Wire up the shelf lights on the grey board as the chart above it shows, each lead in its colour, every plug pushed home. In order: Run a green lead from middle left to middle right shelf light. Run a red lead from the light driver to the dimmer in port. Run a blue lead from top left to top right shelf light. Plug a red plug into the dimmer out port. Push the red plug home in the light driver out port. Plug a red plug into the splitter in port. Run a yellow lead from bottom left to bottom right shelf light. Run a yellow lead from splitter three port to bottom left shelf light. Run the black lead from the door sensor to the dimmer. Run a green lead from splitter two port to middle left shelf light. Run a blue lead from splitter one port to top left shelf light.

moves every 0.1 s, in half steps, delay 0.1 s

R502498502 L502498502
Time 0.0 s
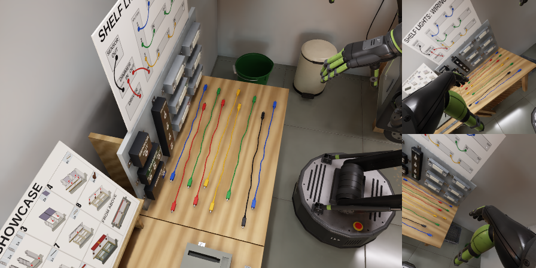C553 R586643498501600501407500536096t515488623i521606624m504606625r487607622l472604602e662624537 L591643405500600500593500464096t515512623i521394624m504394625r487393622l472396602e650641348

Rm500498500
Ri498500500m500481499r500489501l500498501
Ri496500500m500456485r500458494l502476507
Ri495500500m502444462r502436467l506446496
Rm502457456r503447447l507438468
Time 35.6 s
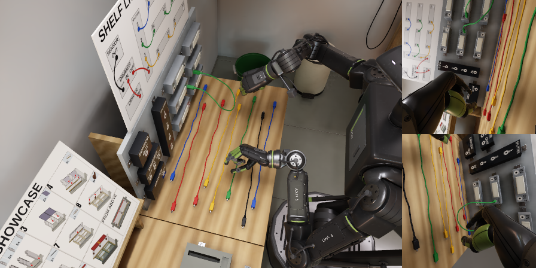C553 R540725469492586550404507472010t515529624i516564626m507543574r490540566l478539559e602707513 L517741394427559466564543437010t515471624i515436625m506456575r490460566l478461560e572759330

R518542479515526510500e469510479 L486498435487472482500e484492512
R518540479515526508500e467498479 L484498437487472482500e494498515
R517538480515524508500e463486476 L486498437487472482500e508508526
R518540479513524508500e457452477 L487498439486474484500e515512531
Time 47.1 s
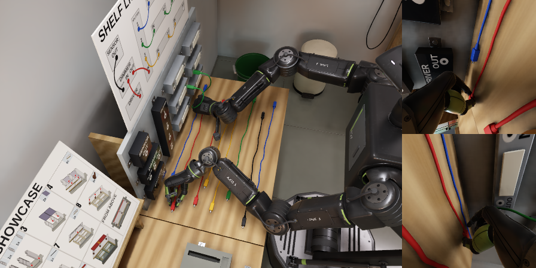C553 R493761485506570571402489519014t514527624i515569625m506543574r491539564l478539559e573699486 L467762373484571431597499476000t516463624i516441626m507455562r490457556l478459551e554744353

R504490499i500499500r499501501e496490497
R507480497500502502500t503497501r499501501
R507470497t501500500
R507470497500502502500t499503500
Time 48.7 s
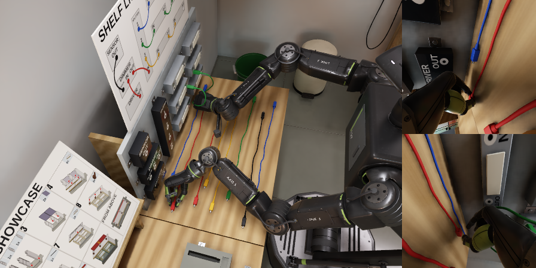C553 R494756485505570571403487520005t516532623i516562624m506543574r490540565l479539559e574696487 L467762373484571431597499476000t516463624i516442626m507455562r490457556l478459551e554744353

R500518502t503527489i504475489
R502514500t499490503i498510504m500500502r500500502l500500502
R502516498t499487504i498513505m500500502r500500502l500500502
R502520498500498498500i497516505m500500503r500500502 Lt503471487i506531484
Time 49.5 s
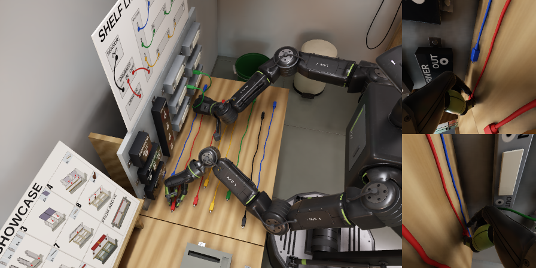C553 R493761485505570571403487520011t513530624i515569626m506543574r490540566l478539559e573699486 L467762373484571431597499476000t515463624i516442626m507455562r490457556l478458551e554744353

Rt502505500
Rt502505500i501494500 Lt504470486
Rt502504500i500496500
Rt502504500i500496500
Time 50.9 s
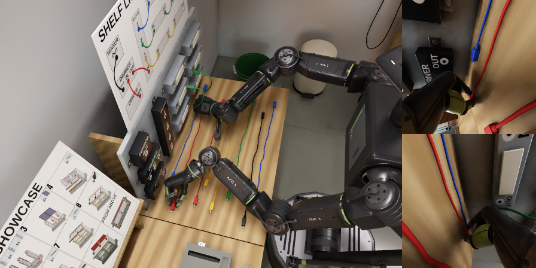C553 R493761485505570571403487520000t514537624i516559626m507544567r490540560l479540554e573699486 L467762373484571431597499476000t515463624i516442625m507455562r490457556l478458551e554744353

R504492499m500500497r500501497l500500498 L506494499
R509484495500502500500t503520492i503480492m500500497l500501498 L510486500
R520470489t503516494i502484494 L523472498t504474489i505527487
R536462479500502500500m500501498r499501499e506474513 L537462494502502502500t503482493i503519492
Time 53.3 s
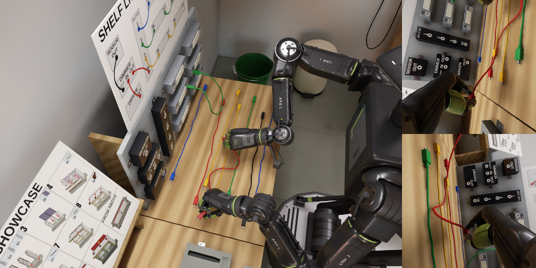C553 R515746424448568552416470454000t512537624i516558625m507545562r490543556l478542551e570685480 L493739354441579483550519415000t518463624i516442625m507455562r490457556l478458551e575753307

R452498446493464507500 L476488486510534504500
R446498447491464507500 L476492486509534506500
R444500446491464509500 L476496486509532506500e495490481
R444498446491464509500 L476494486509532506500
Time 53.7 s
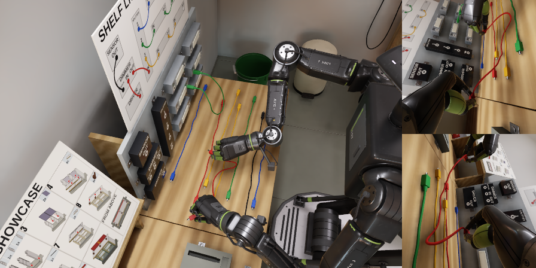C553 R504746413434567534431465437000t511537624i516558625m507545562r490543556l478542551e570687479 L488737351436577501529526408000t518463624i516442625m507455562r490457556l478458551e576749301

R444500446491464507500e495518491 L474494488509534506500t501472487i505528486
R441498448489464506500e492520485 L474494488509534506500t501470485i506530484
R441500448489464506500e493532483 L474494488509534506500i506531484e486490502
R443500450491464507500e493546479 L474492488509534506500t502469485e466478511
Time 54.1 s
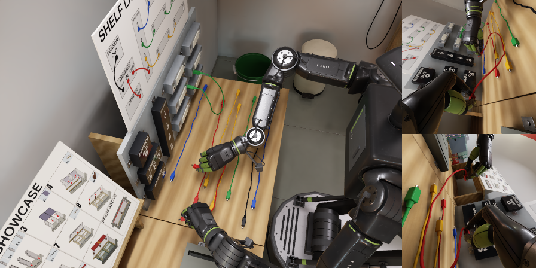C553 R489747397424565508455456423000t510537624i516558625m507545562r490543556l478542551e568693475 L480736349436573526501534406000t517463624i516442625m507455562r490457556l478458551e571745300

R447498461491468507500e497554481 L473486490507532505500t503470486i506530484
R451496480493472507500e500558486 L475480494507528505500t502477490i504524489
R462496496495478503500 L480476497505522505500t501481493i503519492
R479498507496486501500 L486478498501514504500t500486495i502515494
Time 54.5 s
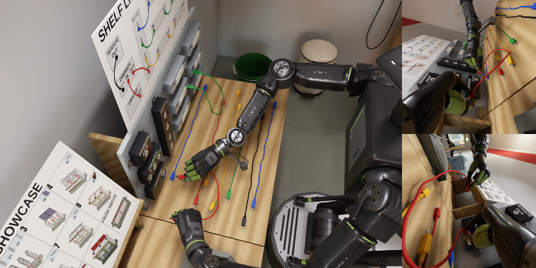C553 R478747390423562488474452417000t510537624i516558625m507545562r490543556l478542551e567703472 L474733347441569543480539410000t516464624i516442625m507455562r490457556l478458551e561739303

R491494509498494502500t509531485 L494482499500506502500
Rt508528487i505473487r500500499
Rt508521492i504480492
Rt506515495i502485495
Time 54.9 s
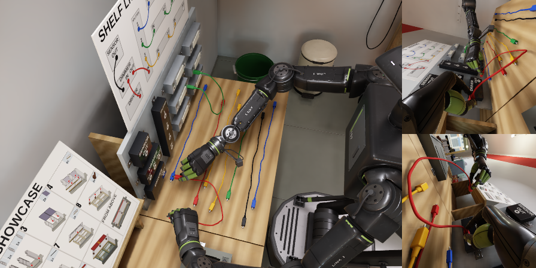C553 R476746391423562486476451416000t511538624i518558626m507545562r490543556l478542551e568706472 L473731347442568545477539411001t516464624i516442625m507455562r490457556l478458551e559737304

Ri501485494
hold
R504496503
R503496505 L504496503
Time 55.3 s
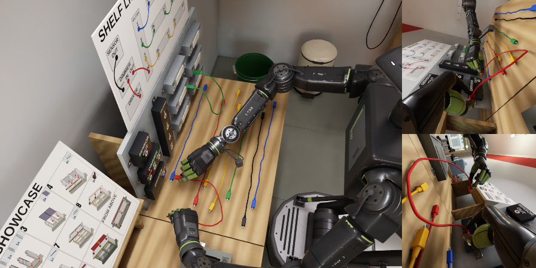C553 R476746391423562486476451416000t513537624i517559626m507545563r490543556l478542551e568706472 L473731347442568544477539411001t516464624i516442625m507455562r490457556l478458551e559737304

hold
hold
R499496504
R493496505
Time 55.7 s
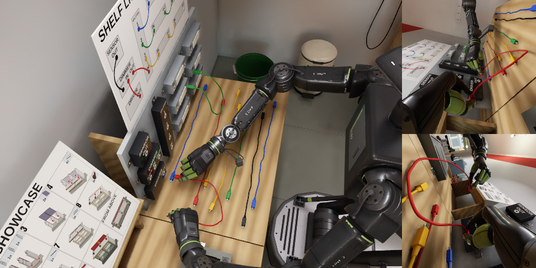C553 R476746391423562486476451416000t513537624i517559626m507545563r490543556l478542551e568706473 L473731347442568544477539411001t516464624i516442625m507455562r490457556l478458551e559737304

R487496506498502500500
R485498508498502498500
R484498510
R482494509500502498500
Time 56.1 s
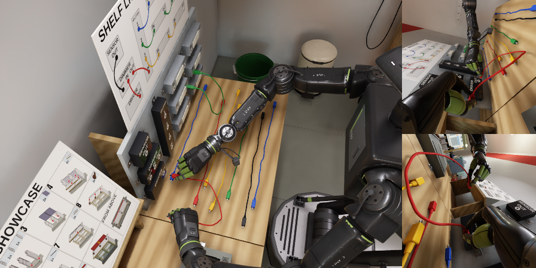C553 R472746393423562486475450417000t513537624i517559626m507545563r490543556l478542551e568707471 L473731347442568544477539411001t516464624i516442625m507455562r490457556l478458551e559737304

R485496508
R487496506498502500500
R491498505
R493498505500502500500
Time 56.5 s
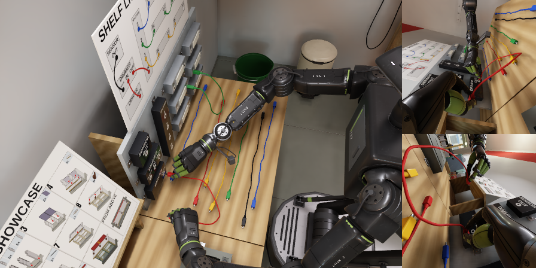C553 R468746394424563486473450418000t513537624i517559626m507545563r490543556l478542551e567708468 L473731347442568544477539411001t516464624i516442625m507455562r490457556l478458551e559737304

R495496505
R495496505t504517494i502483494
R495496505500498502500t502516495i501486495
R495498507502496502500t502519493i502483493 L502498502
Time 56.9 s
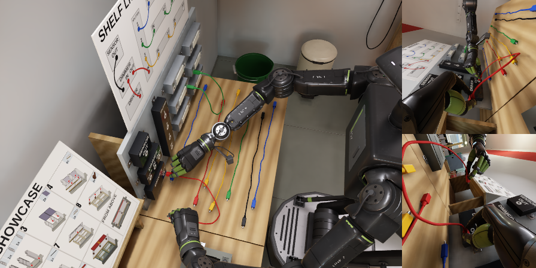C553 R467746394424563486474450417000t514538624i517557625m507545562r490543556l478542551e567709468 L474731347442568544477539411001t516464624i516442625m507455562r490457556l478458551e559737304

R494498509502496502500t502522491i503480491
R492496509t502523490i504477490
R492496509500498502500t502526488i503474487
Rt502528486i501472485
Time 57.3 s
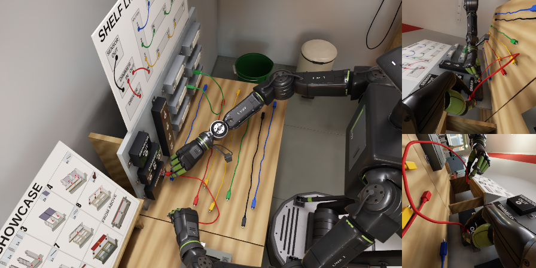C553 R467745395424562484477450416000t514539624i518557625m507545563r490543556l478542551e568711467 L474731347442568544477539411001t516464624i516442625m507455562r490457556l478458551e559737304

R493498505t504529486i504470484
hold
R495498507
hold
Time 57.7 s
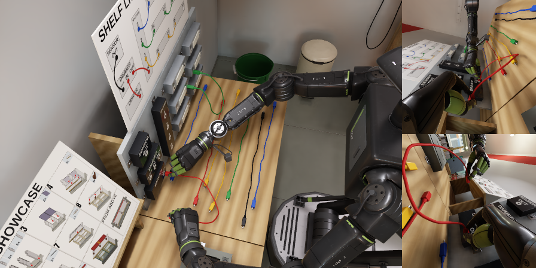C553 R466745395423562484477450416000t513538624i516557625m507545562r490543556l478542551e568712467 L474731347442568544477539411001t516464624i516442625m507455562r490457556l478458551e559737304

hold
R493498507501498504500
R491498509501496504500
R490498511501498504500t504531485
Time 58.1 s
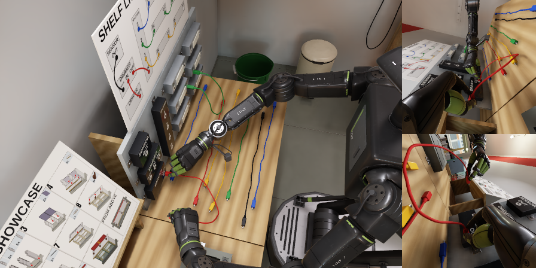C553 R466745395423561482480450416000t513538624i516558625m507545562r490543556l478542551e568713466 L474731347442568544477539411001t516464624i516442625m507455562r490457556l478458551e559737304

R488498510501498504500
R486500512
R484498514
R481498515t506532485
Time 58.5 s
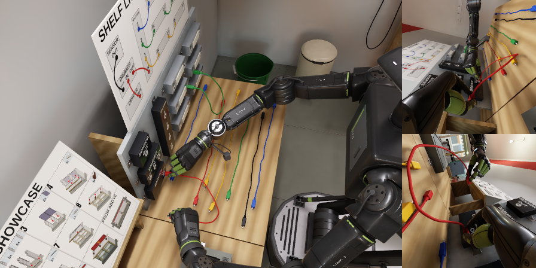C553 R466745395423561481482450415000t514537624i516558625m507545563r490543556l478542551e568715465 L474731347442568544477539411001t516464624i516442625m507455562r490457556l478458551e559737304

R479498515
R484500514
hold
hold
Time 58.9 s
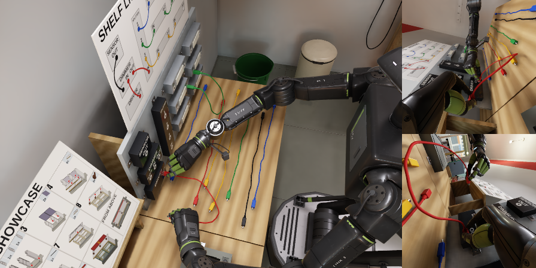C553 R465745395423560480483450415000t516537624i516558625m507545563r490543556l478542551e568715464 L474731347442568544477539411001t516464624i516442625m507455562r490457556l478458551e559737304

Rt502532485
R492500513
R497500508
R502498502
R506498499
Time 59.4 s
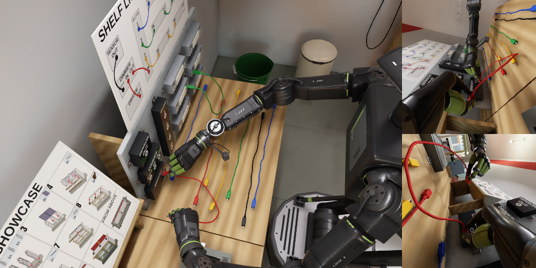C553 R465745395422560481482450415000t515537624i516559625m507545563r490543556l478542551e568715465 L473731347442568544477539411001t516464624i516442625m507455562r490457556l478458551e559737304

R507498497t501517494i503483494
Rt501500500i501500500
R506496499t501498500i500502500
Rt501496500i499504500
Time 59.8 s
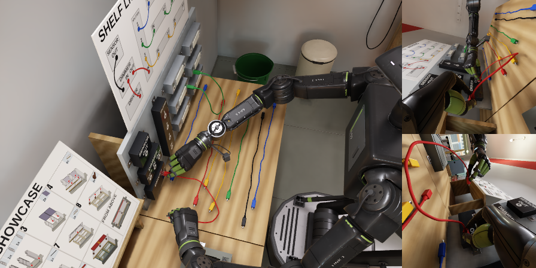C553 R465745394422560482481450415001t515536625i516560626m507545563r490543556l478542551e568714466 L473731347442568544477539411001t516464624i516442625m507455562r490457556l478458551e559737304

Rt501490499i499509499m500500502r500499502l500499501
Rt501489499m500497504r500496504l501498505
Rt500493500i500504500m500499507r500499505l500499504
Rr500499503l501498506
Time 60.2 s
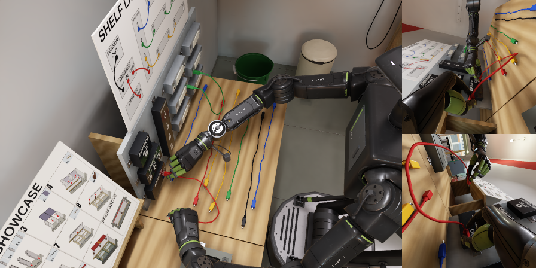C553 R466745394422560482482451415014t516526624i515568625m507543565r490541559l479541553e568714466 L473731347442568544477539411001t516464624i516442625m507455562r490457556l478458551e559737304

R506494503i500499500m500500506r500501504l500499504
R512490502t500501500m500500502
R522482502m500500502r500501503l500500502 L504496503
R536476504500500502500m499500502r500500502 L503496507500500502500
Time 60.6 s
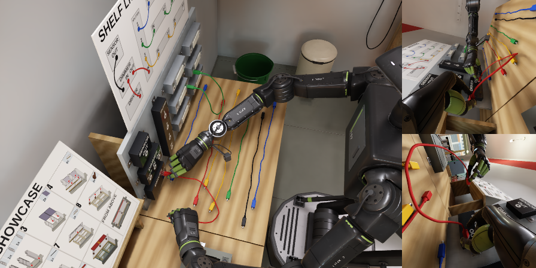C553 R467744394422560482481451415015t515525624i516568625m507543571r490541563l478539558e568712469 L473731347442568544477539411001t515464624i516442625m507455562r490457556l478458551e559737304

R549468512497506504500t500505500i500496500m499500503r500499503 L503492517499502504500
R559462522497512506500 L506486535501502504500
R565456535495516505500i500496500e518432562 L505478558499502506500
R569452550493516507500t500507498i500493498m500501500r500500499e530442568 L502472577495502507500
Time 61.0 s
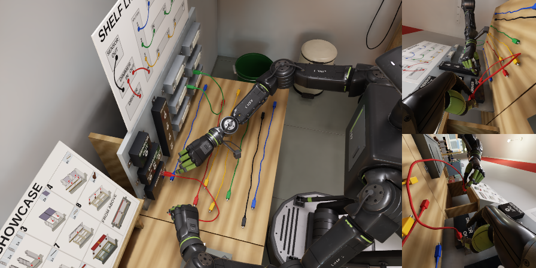C553 R478737398419557486478448417009t516530624i516565625m506543574r490541566l478539559e571700482 L474729352441567545476539411001t515464624i516442625m507455562r490457556l478458551e558738306

R567448559492512509500t499500500i499499500m500501500r500499500e538462569 L498462589491500509500
R563444565492504509500t500510497i501490497m500500499r500500499l501500499 L497456595489500506500
R553446559495500507500t502517494i503483494m500500497r500500497l501500497 L492458590487498504500t501483494i503517494
R542450551495498507500t500502500i500498500m500500501r500501500l501500500 L488460577489498504500t501480492i504520492
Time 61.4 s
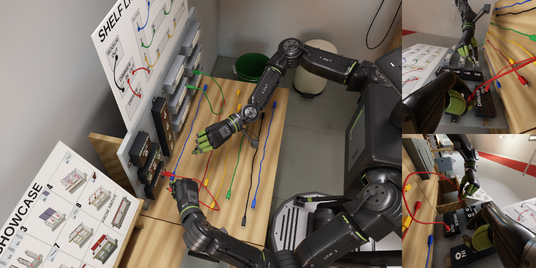C553 R492726411415552489475442422000t515536623i516558624m506543573r490540565l479539559e582693499 L472722372438567541473531409001t515464624i516442625m507455562r490457556l478458551e550735315

R531468535495498505500t499491503i498509503r500500501l500500501 L487474555493500503500t501477491i504523491
R517482519 L487486530t503474489i504526488
R507492505 L490492513t504482493i500518492
Ri500502500 L497496504500500500500t507486495i500514494
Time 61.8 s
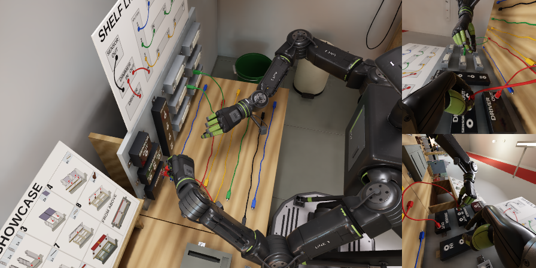C553 R497720418414549487477439424006t515532624i515562625m506544575r490540566l479539559e587693504 L469717382437568537473526407000t511463624i518442626m507455562r490457556l478458551e546731321

Ri500501500
R502496500
hold
hold
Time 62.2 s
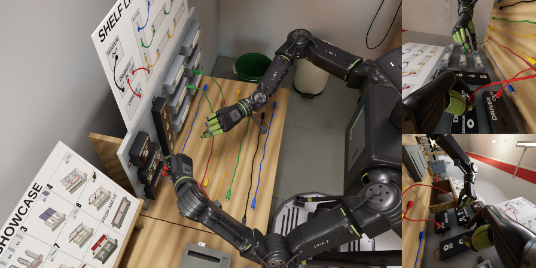C553 R497720418414549487477440424008t515530625i515562625m506544575r490540566l479539559e587693504 L468717382437568537473526407001t515464624i517442625m507455562r490457556l478458551e546731321

hold
hold
L498498500500498500500
L494498501500496498500
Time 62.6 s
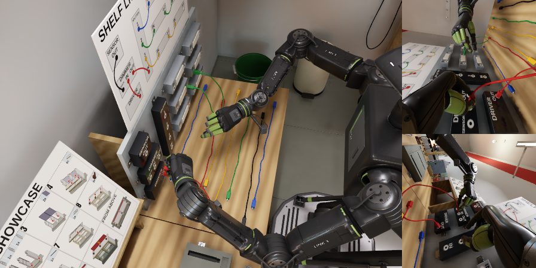C553 R497720418414549487477440424008t515530625i515562625m506544575r490540566l479539559e587693504 L468717382437568537474526407001t515464624i517442626m507455562r490457556l478458551e546730321

L489498504498496498500
L485498504498496498500
L486498502498496498500
L489498502498496498500
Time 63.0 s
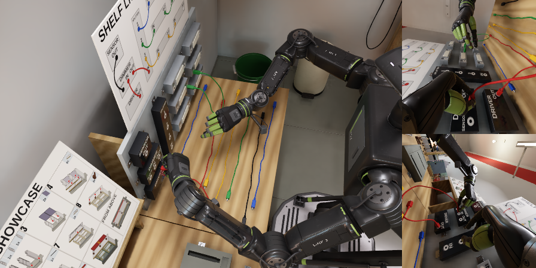C553 R497720418414549487477440424008t515530625i515562625m506544575r490540566l479539559e587693504 L465717383437569535477526406001t515464624i517442626m507455562r490457556l478458551e545729322

L493498503
L495498503
L496496501
L496496501500502502500
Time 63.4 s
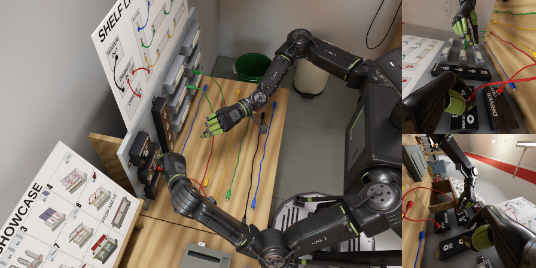C553 R497720418414549487477440424008t515530625i515562625m506544575r490540566l479539559e587693504 L463718383437570533479526406001t515464624i517442626m507455562r490457556l478458551e543727324

L496498501502504502500t503483494i501516494
L494498501502504502500t503480492i502519492
L494498501500504502500t503477491i503522491
L494500499t504474489i505525489
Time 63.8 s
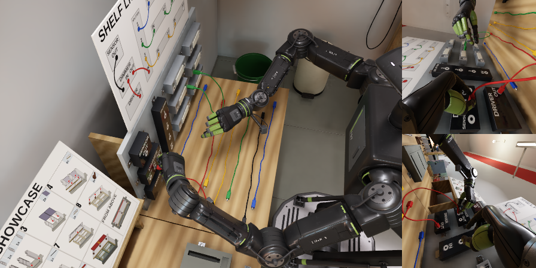C553 R497720418414549487477440424008t515530625i515562625m506544575r490540566l479539559e587693504 L462717383438569536475526407001t516464624i516442625m507455562r490457556l478458551e543726324

L494500499500502500500t503471487i504528487
Lt503469485i499531483
Lt505469485i504531484
hold
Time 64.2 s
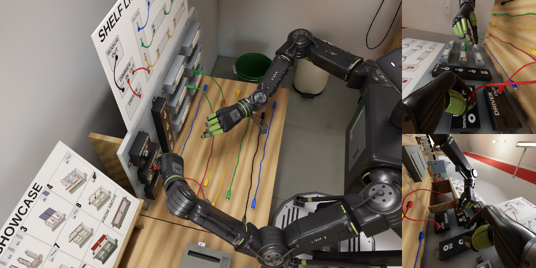C553 R497720418414549487477440424008t515530625i515562625m506544575r490540566l479539559e587693504 L462717383438570537474526407000t516463624i517442626m507455562r490457556l478458551e542726325

hold
hold
hold
L496500499502502502500
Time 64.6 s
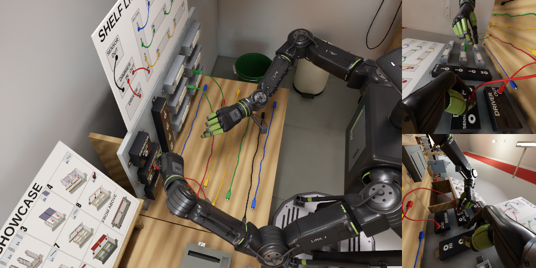C553 R497720418414549487477440424008t515530625i515562625m506544575r490540566l479539559e587693504 L462717383438570537474526407000t516463624i516442626m507455562r490457556l478458551e542726325

L494500499501506504500
L492500501500506502500
L490500500500506502500
L488502500
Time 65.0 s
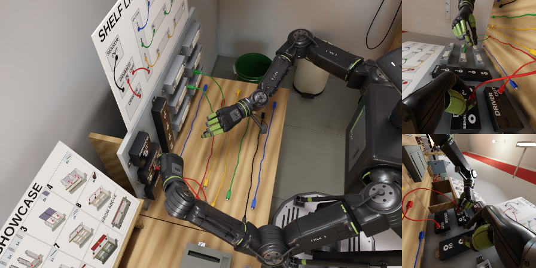C553 R497720418414549487477440424008t515530625i515562625m506544575r490540566l479539559e587693504 L461717383439569540469526408000t518463624i516442626m507455562r490457556l478458551e541724326

L486502502t502470485
L486500502
L484500499t500470486
L488502500
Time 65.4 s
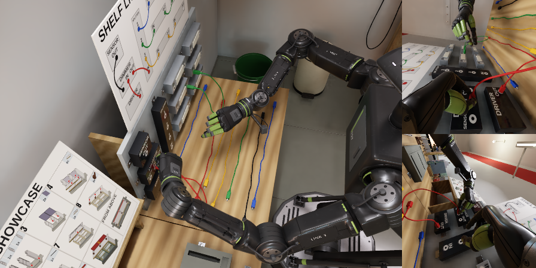C553 R497720418414549487477440424008t515530625i515562625m506544575r490540566l479539559e587693504 L460717384439568541468526409000t519462624i516442626m507455562r490457556l478458551e541723327

hold
hold
hold
hold
L494502499t499470486
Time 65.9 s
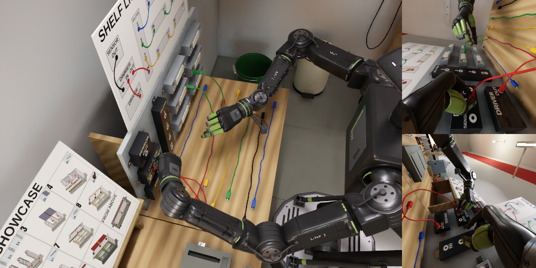C553 R498720418414549487478440424008t515530625i515562625m506544575r490540566l479539559e587693504 L460717384440568541468526409000t519463624i516442626m507455562r490457556l478458551e541723327

L498502500
L502500500
L504500499t499477490i504524489
Lt500492497i501509497
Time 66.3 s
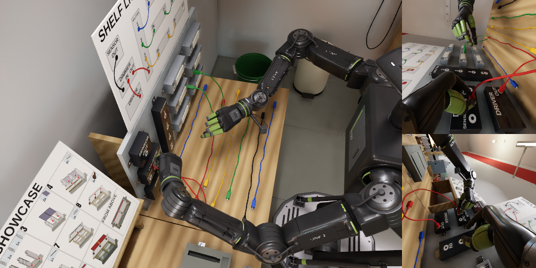C553 R497720418414549487477440424008t515530625i515562625m506544575r490540566l479539559e587693504 L460717384439568540468526409000t517463624i516442625m507455562r490457556l478458551e541724326

Lt501501500i500499500
Lt501503500i499497500
Lt501504500i499495500
Lt499510500i499491499m500501505r500502504l500502503
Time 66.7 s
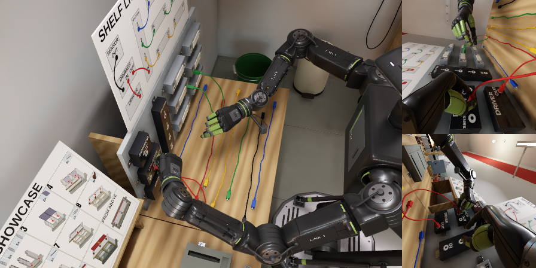C553 R497720418414549487477440424008t515530625i515562625m506544575r490540566l479539559e587693504 L460718384439568540469526409005t518466624i516438626m507455562r490457556l478458551e541724326

Lm500501504r500501504l501503505
Lt498506500i500496500m500501508r500502507l501503505
L506496501m500500503r500500504l501501505
L511492498m500500503r500500503
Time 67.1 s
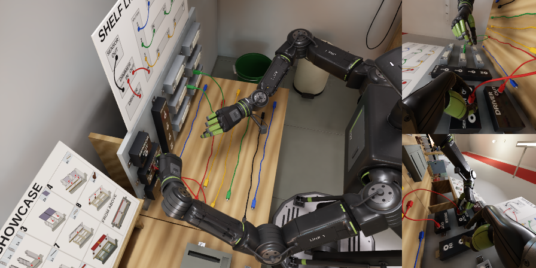C553 R497720418414549487477440424008t515530625i515562625m506544575r490540566l479539559e587693504 L461718384439568540469526409015t516474624i515431625m507456569r490459562l479461556e542725326

L515488494t499500500i500501500m499500502r500500502l500500503
R504498499 L524480488r500500502
R507498497500502502500 L537474482500498500500t499496500i500505500m500500505r500501503
R515498492502510502500 L551472474500492502500m500500504
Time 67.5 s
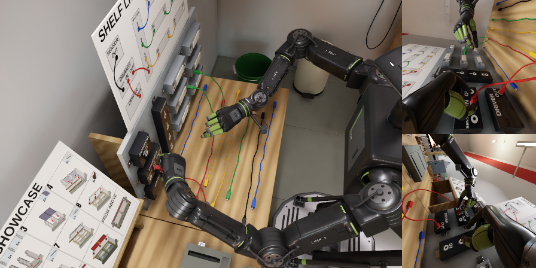C553 R497720418414549487477439424008t515530625i515562625m506544575r490540566l479539559e587693504 L464715382439568540469526409015t515474624i515432626m506456571r490459564l478461559e542725324

R527500486502518502500 L562474465500486502500t500496500
R537500482501528504500 L571476459501482504500t500497500i500505499
R544504479501534506500 L578476454501478506500t501488497i502513496m500500498r500500498l501500498
R546504477503536507500e462502459 L581478452499476504500t500497499i500505499m500500499r500500499l501500500
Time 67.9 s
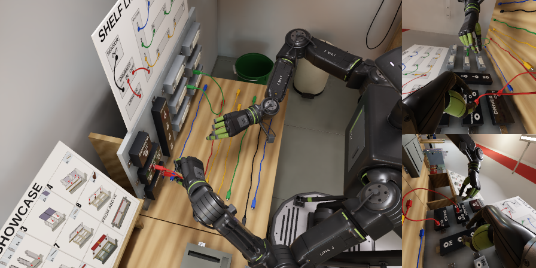C553 R503720415411547501467439428008t515530625i515562625m506544575r490540566l479539559e584691501 L479709373432566532479525405007t515470624i516438625m506456574r490460566l478461559e549731313

R546506481503536505500t500499500i499502500e458508449 L580480456499476504500t501495499i501505499m500500499
R546508493502536502500e465518454 L571486473501476504500t500501500i500498500
R547512512502536500500e472526457 L561496496502474500500t500504501i499495501m500500501r500500501
R544512539502538498500i500501500e485522477 L546512532500470498500t499507502i498491502
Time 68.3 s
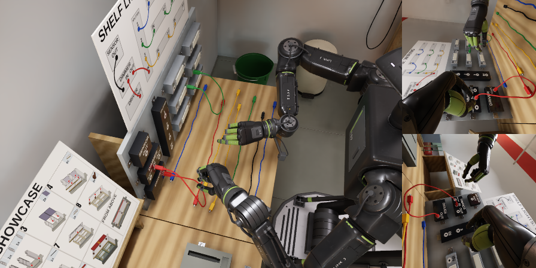C553 R513722413414544526450439438009t515530625i515564625m506544575r490540566l479539559e577694492 L495706365425564519497525403000t516464623i517444623m506456573r490460565l479461559e560736301

R541518561501538494500i500501500e498522498 L531528562501468494500
R541520573501536492500e507518509 L522534576503468494500
R540522579503536492500e510516514 L521536582503468494500i500498500
R540522579501536492500e514520516 L521536582503468494500
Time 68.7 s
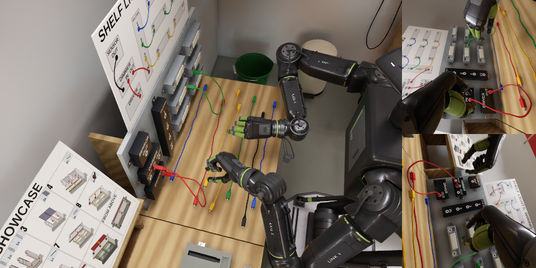C553 R524727430428547551431444455009t515529625i515564625m506544575r490540566l479539559e577699491 L501714380426567499524526406010t515471625i515436625m506456574r490460566l479461559e558743312

R540522577501536492500e514518516 L520536578503468494500
R534516564501530494500 L518528564503472494500
R526512551501522494500 L515522547501478496500
R522510542501520494500e525552520 L512520538500482498500
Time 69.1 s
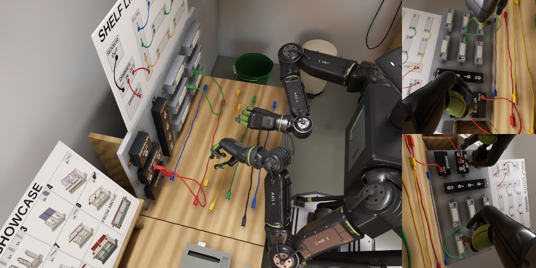C553 R531731445443550565420448471009t515529625i515564625m506544575r490540566l479539559e580702495 L505722394431571485544525414010t515471625i515436625m506456574r490460566l479461559e555747330

R523512546499520492500e551606524 L513522534499482496500
R530516564498524486500e575628526 L520528527495476495500
R536516579497526481500e586616522 L526532516491470494500
R539518583496526477500e583594513 L531534499489470492500
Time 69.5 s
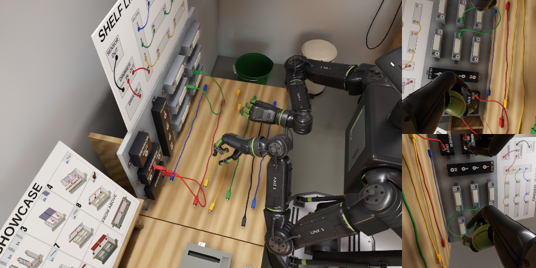C553 R538735458461557573411457486009t515529625i515564625m506544575r490540566l479539559e594726501 L509729399438572471560521423010t515471625i515435625m506456574r490460566l479461559e556749341

R538516579494524475500e577582502 L530532487487470492500
R537514575494522475500e573578489 L529532482487470492500e511508530
R535516574494522475500e567576476 L529532484487470494500e538530551
R536516577494524475500e559574461 L529534484485470492500e581554578
